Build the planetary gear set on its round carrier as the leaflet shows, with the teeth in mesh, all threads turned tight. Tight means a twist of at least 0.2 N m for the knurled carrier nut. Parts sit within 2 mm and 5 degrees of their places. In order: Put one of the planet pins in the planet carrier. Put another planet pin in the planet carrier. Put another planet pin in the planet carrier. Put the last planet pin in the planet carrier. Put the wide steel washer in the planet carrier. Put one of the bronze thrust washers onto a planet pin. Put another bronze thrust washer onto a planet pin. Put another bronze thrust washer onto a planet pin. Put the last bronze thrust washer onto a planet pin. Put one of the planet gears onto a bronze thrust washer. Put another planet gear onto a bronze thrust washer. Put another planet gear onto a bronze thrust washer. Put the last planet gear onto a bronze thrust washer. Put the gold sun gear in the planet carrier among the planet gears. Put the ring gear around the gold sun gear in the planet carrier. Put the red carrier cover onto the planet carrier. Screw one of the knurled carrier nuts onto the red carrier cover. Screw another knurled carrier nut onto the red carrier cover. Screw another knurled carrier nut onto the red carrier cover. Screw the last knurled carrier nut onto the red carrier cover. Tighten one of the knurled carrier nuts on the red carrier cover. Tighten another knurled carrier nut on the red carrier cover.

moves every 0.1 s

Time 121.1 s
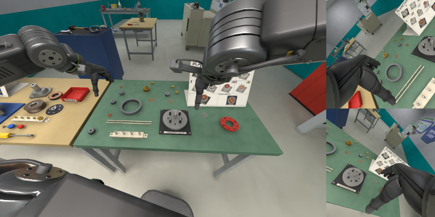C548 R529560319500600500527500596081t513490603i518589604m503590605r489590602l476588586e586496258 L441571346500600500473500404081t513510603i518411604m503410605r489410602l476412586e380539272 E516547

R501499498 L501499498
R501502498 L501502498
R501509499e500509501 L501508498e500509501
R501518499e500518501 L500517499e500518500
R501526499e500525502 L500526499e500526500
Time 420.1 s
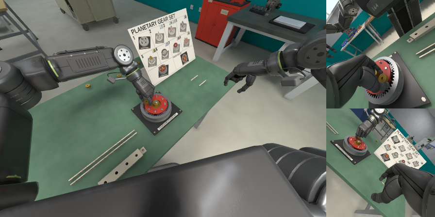C558 R568580326500600500426499567025t512513605i512566606m505536562r491533555l482533550e628563256 L482605327500600500419500559017t514481605i513441605m505462553r492464547l482465543e411550294 E487557

Li500499500m500501502r500500501l500500501
Lt499501500m500500505r500501504l500501504
Lt499500500m500500505r500501503
Lm500500505r500501505l500501502
Lr500501504l501502503
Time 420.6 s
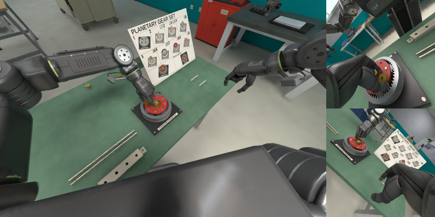C558 R568580326500600500426499567025t512513605i512566606m505536562r491533555l482533550e628563256 L482605327500600500419500559017t513482605i513440605m505463558r492465551l482466546e411550294 E487557

Lr500501504l501501503
Lm500500502r500500502l501501502
L499494499r500500501l500500501
L499484499m500500502r500500501l500500501
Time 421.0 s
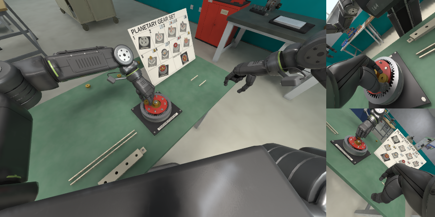C558 R568580326500600500426499567025t512513605i512566606m505536562r491533555l482533550e628563256 L482605327500600500419500559017t513481605i513440605m505463560r492466555l482468549e411550294 E487557

L496478503500496500500
L491477510500489500500m500500501
L486483516501483500500t500505500i500494500m500500501
L483491520501480500500t500506500e489492492
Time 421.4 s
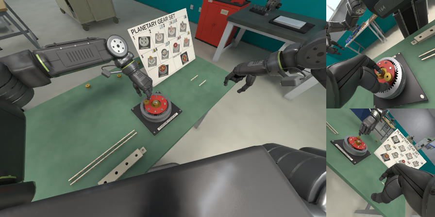C558 R568580326499600500426499567025t512513605i512566606m505536562r491533555l482533550e628563256 L480598330500600500413500550018t513482605i513439605m505463562r492466556l482468550e409546293 E487557

L481497521500478500500
L481499521500478500500
L481499521500477500500
L481499521501478500500
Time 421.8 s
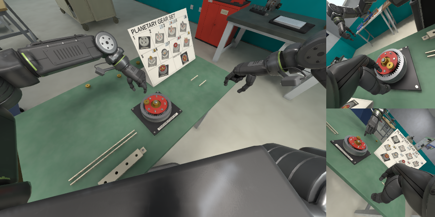C558 R568580326500600500426499567025t512513605i512566606m505536562r491533555l482533550e628563256 L474597338500600500403500525026t513487605i513434605m505463562r492466556l482468550e405545290 E487557

L481499522501477500500
L481499522501477500500e493495494
L481499521501478500500e495494496
L481500521501478500500
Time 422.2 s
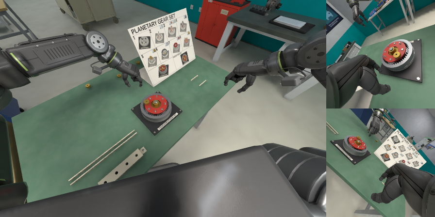C558 R568580326500600500426499567025t512513605i512566606m505536562r491533555l482533550e628563256 L467597346500600500400500497026t513487605i513434605m505463562r492466556l482468550e402544288 E487557

L482500521500478500500
L481500521500477501500
L481499521500478501500
L481499522501478500500
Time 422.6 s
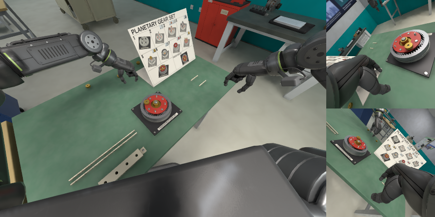C558 R568581326500600500426499567025t512513605i512566606m505536562r491533555l482533550e628564256 L461597354499600499405499470026t513487605i513434605m505463562r492466556l482468550e401543287 E487557

L482499522501478500500e501492499
L482499521501477500500
L481499521501477500500
L481499521501477500500
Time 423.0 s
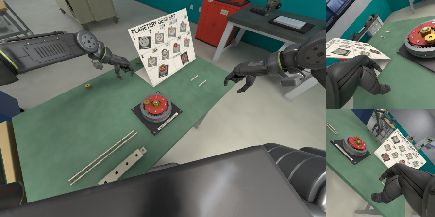C558 R568581326500600500426499567025t512513605i512566606m505536562r491533555l482533550e628564256 L455597362500600499416499445026t513487605i513434605m505463562r492466556l482468550e401540286 E487557

L481499522501478500500
L482499522501478500500
L482500521500478501500
L482499521500478501500e512490506
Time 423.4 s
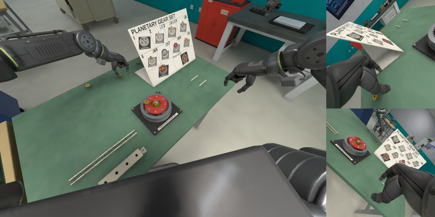C558 R568581326500600500426499567025t512513605i512566606m505536562r491533555l482533550e628564256 L448597370500600499434499425026t513487605i513434605m505463562r492466556l482468550e403538287 E487557

L481499521501477501500e513489507
L482499521501477500500e513491506
L482499522501477500500
L482500522500478500500
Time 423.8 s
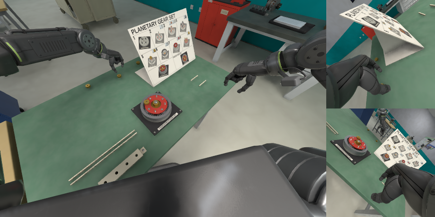C558 R568580326500600500426499567025t512513605i512566606m505536562r491533555l482533550e628564256 L442597378500600499458500409026t513487605i513434605m505463562r492466556l482468550e407535289 E487557

L482501522500478501500e514506510
L481504521500478501500e514510511
L482509521501478501500e515514512
L482515521501478501500e517519513
